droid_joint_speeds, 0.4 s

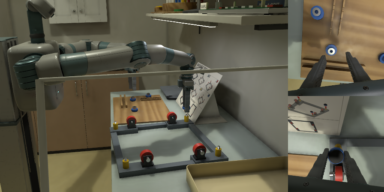R joints 99 -6 -122 41 -59 76 -136, 762 31 94, 0 -1 -100, -5 -100 1, 40. L joints 87 76 -88 110 -88 87 51, 508 473 105, 1 -7 -100, 30 -95 6, 54. Torso joints 662. Base. Camera 401 -1333 594, 10 95 -29, 99 -11 -3

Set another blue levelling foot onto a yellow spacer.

[0.00, 0.00, 0.00, 0.01, 0.00, 0.00, 0.00, 0.77, -0.10, -0.01, -0.03, -0.02, -0.10, -0.07, 0.00, 0.58, 0.000, 0.000, 0.000, 0.000]
